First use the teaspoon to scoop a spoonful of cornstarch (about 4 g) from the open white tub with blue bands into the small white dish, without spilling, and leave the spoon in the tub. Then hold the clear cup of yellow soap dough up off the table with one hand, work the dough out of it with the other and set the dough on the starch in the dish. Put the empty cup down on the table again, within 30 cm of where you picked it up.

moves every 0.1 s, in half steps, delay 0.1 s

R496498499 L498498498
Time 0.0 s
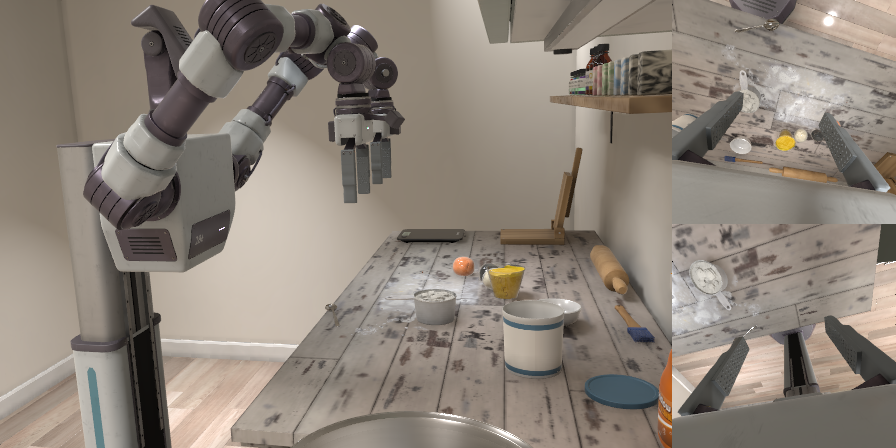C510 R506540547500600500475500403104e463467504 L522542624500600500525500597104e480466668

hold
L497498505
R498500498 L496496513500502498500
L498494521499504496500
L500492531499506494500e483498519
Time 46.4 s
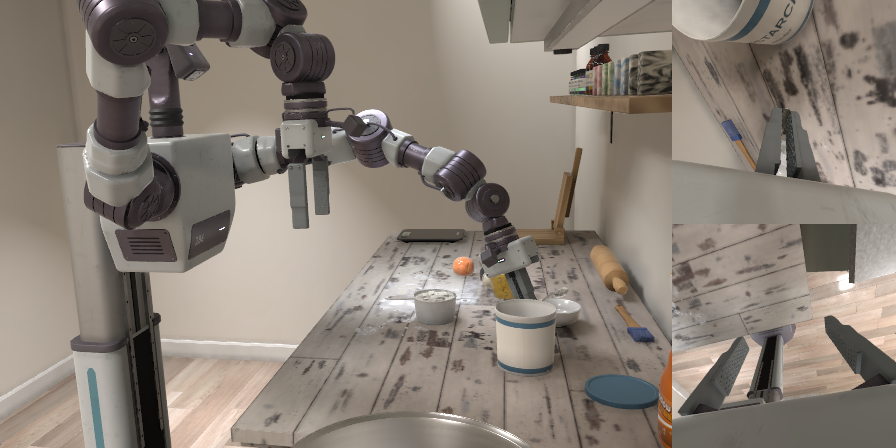C510 R487540495500600500475500403104e429465472 L588603553531590470445543572008e516516608

L501482492460492491500
L501480492460492491500
L502480491460492491500
L502478491460492491500
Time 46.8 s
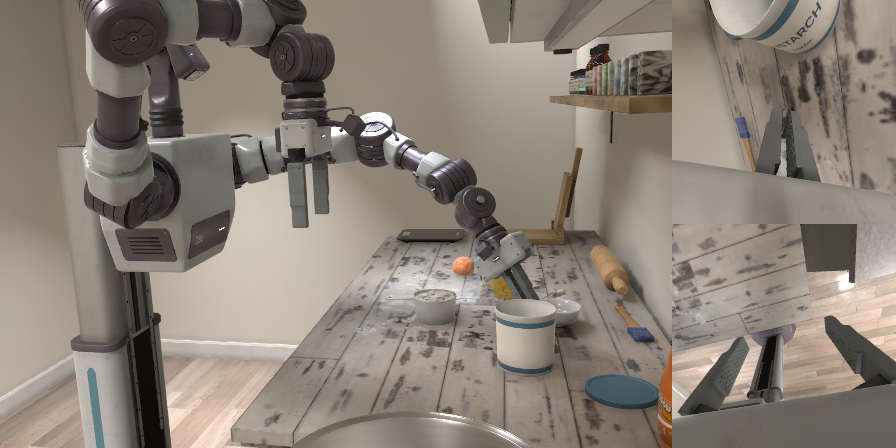C510 R486540495500600500475500403104e429465472 L589600551540575447445566551008e519519630

L501476494460492491500
L499478496460492493500
L500480498460492493500
L498478502460496493500
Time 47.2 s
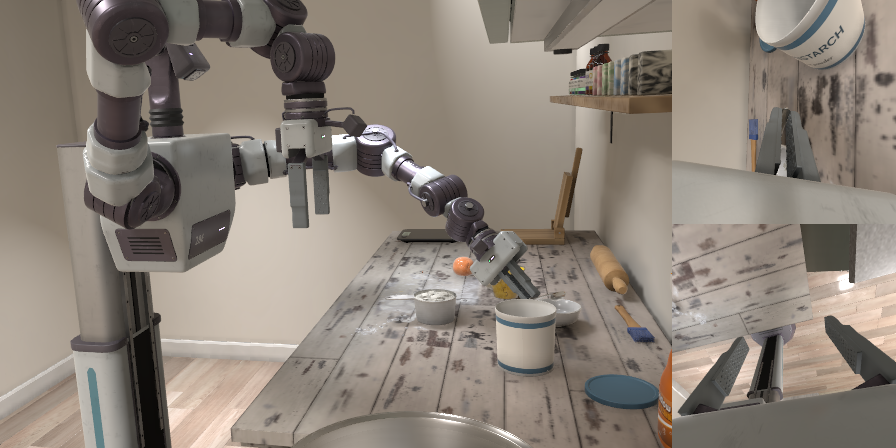C510 R487540495500600500475500403104e429465472 L589595549547556432446580528008e519527643

L495474507458500496500
L495474515459506499500
L491476520460508501500
L492476522459508499500
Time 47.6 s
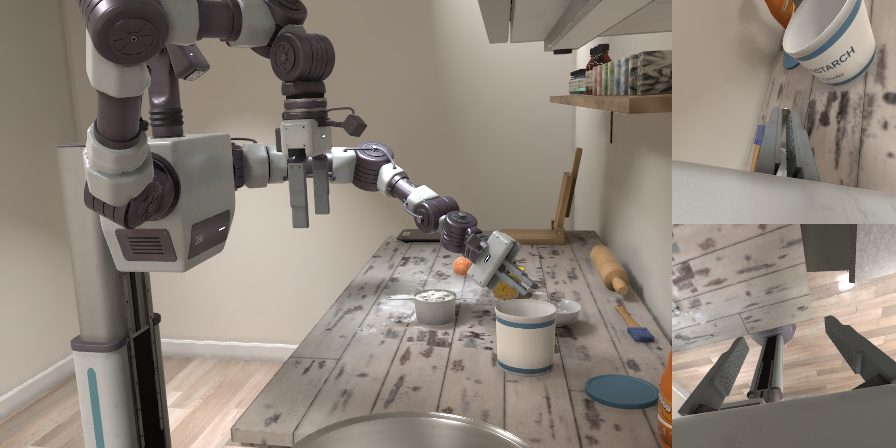C510 R487540495500600500475500403104e429465472 L589591552546534418448585506008e516538653

L490476522459508499500
L490474522459508499500
L490474524460508501500
L490474524460508501500
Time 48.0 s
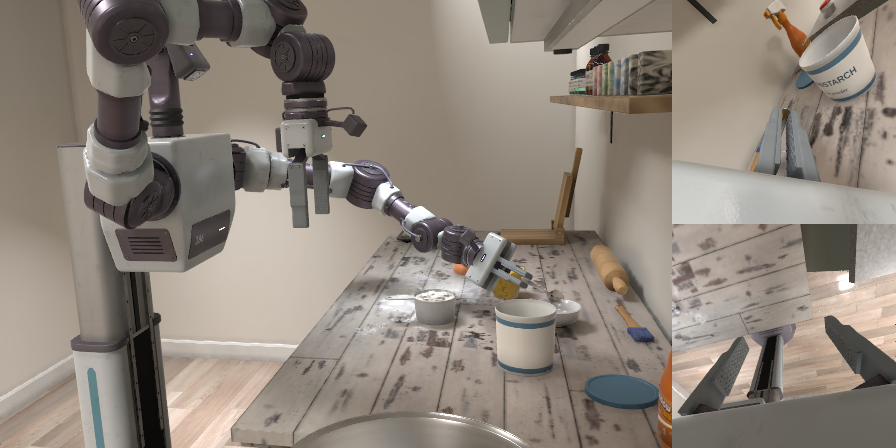C510 R487540495500600500475500403104e429465472 L587586556542513410447584487008e514547657

L490476522462506501500
L490484514473504499500
L493494505
hold
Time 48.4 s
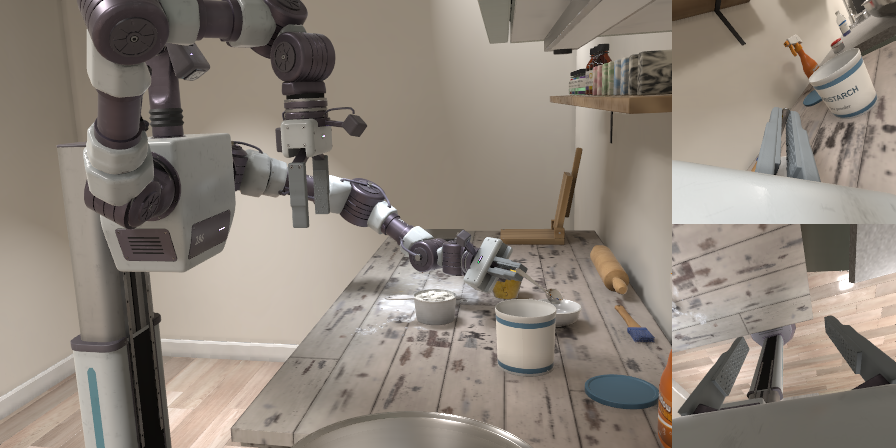C510 R487540495500600500475500403104e429465472 L586583560539493408447579471008e510558657

hold
L498498500
L498498500
L500498498
hold
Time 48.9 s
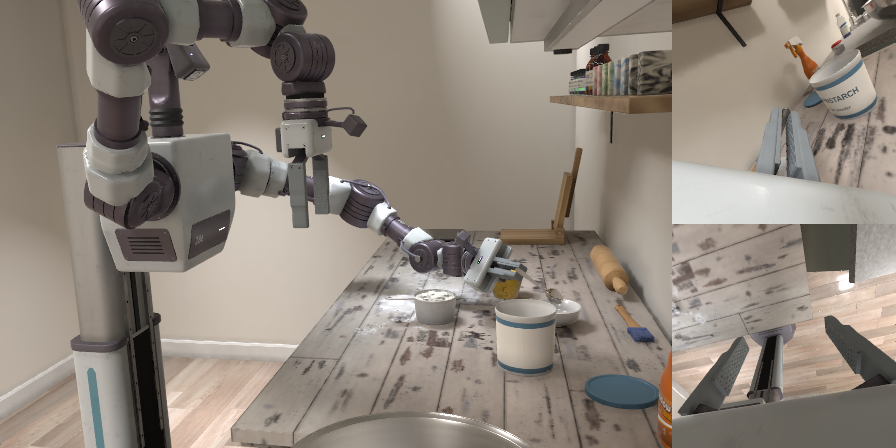C510 R487540495500600500475500403104e429465472 L586583560539492408447579471008e510559657

hold
hold
L493462493
L489428486500500502500
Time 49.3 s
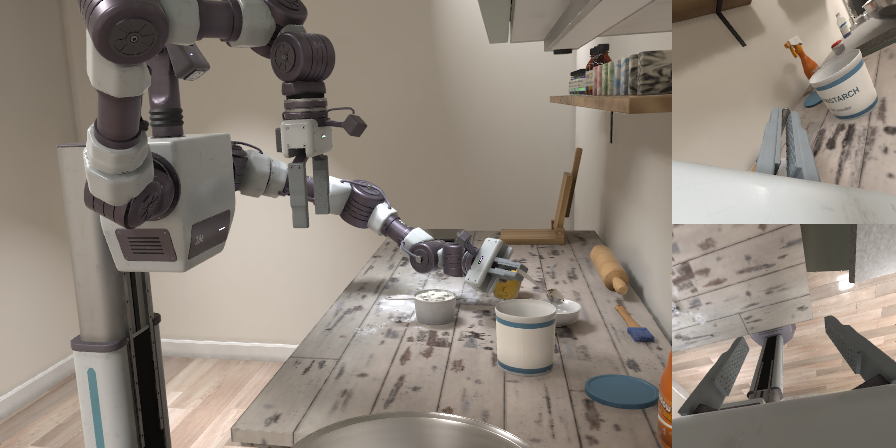C510 R487540495500600500475500403104e429465472 L586581559539492408446579471008e510557657

L486418478503496507500
L485438474509490517500
L485460472515482528500
L487478476521476537500
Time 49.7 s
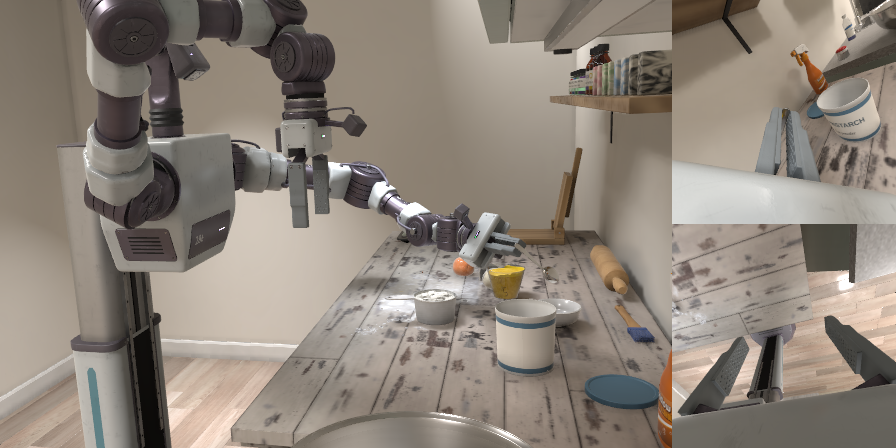C510 R486540495500600500475500403104e429465472 L584568554545502411440574471008e512544663

L485486476524474540500
L485488476524474542500
L481490475524474542500
L481492475524472542500
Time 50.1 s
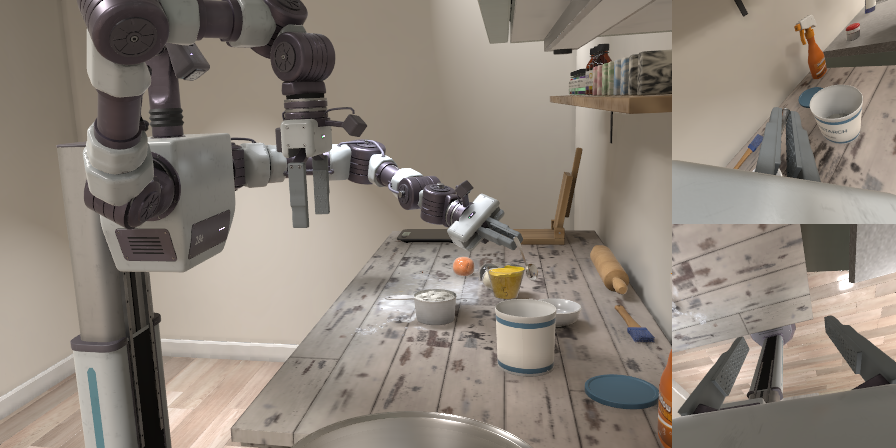C510 R487540495500600500475500403104e429465472 L581566549556530423425559469008e514529660

L479492473524472542500
L480492477524474540500
L486494488517482525500
L491498498508492511500
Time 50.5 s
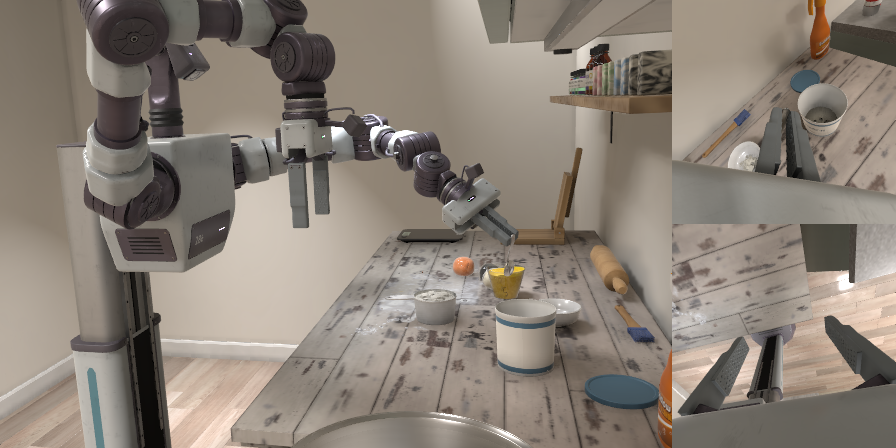C510 R487540495500600500475500403104e429465472 L578564544557555438418544463008e517515647

L497502505
hold
hold
hold
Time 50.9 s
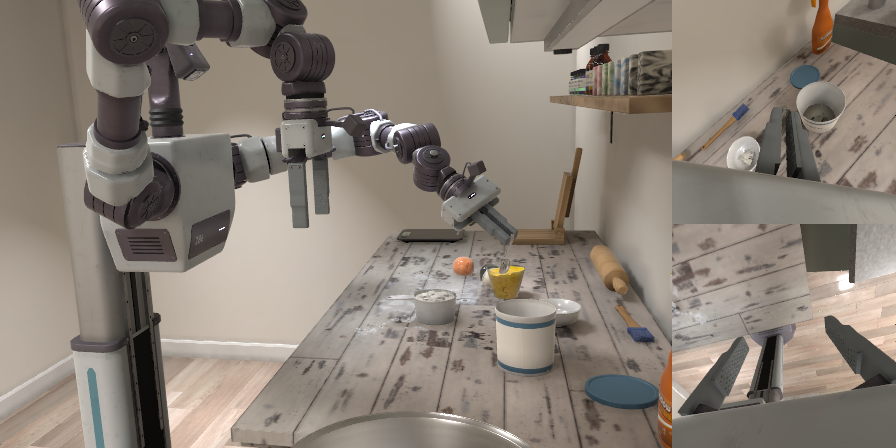C510 R487540495500600500475500403104e429465472 L578565544557556439418543463008e517515647

hold
L496500501
L496500501
hold
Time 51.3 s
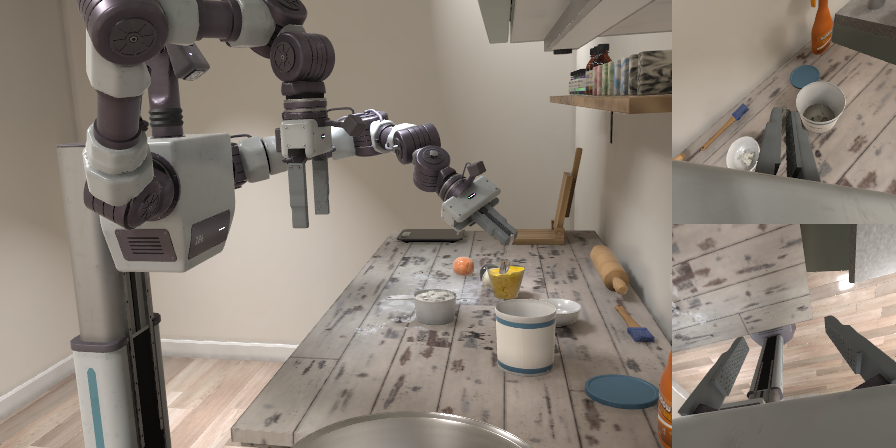C510 R486540495500600500475500403104e429465472 L578565544556556439418543463008e517515647

hold
L507478460492492514500
L518460419482486526500e508484409
L521454392479482530500e504482381
L521466392479482530500
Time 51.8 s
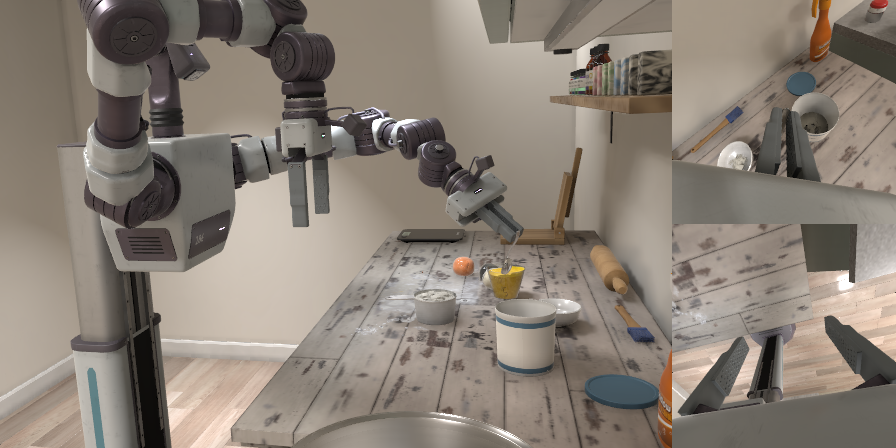C510 R487539496500600500475500403104e429465472 L580561537554557438416533457008e518513638

L521480392479482530500
L520498401479484528500
L513530428484488521500
L506558458486490515500
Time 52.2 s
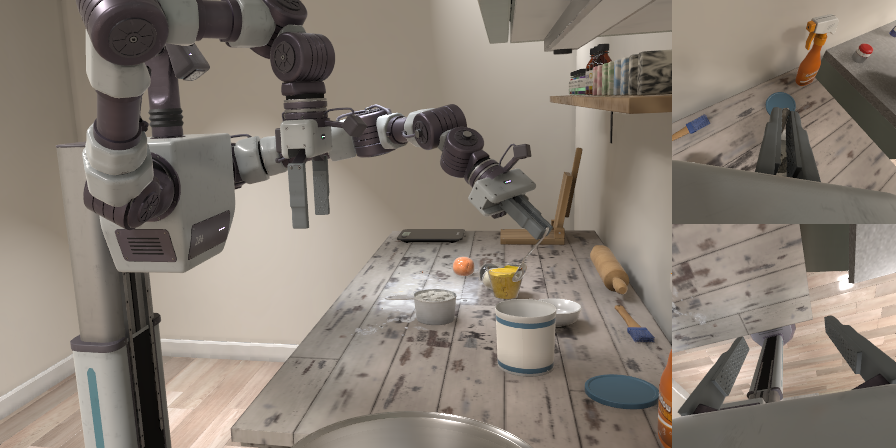C510 R486540495500600500475500403104e429465472 L585558512548559436418506443008e516516610

L500578488
L495584505496498501500
L490578514
L490570514
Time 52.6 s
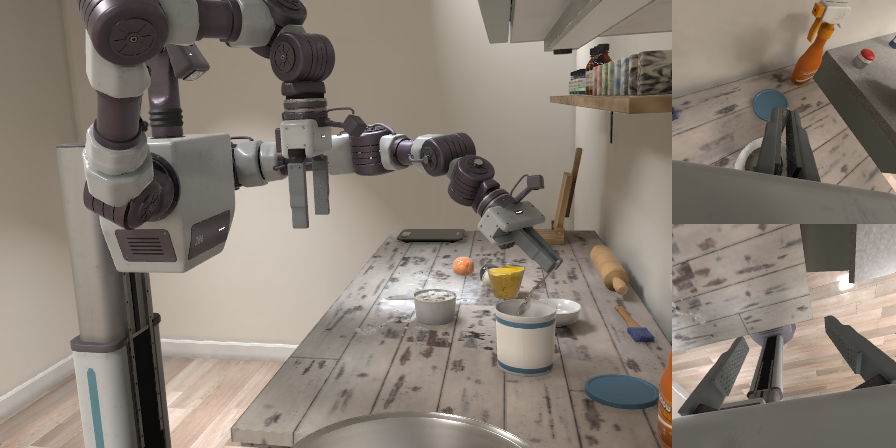C510 R487540495500600500475500403104e429465473 L585574509548559435420500440008e517527610

L492556510502500502500
L491550508505500503500
L493544507505500503500
L493542507505500503500
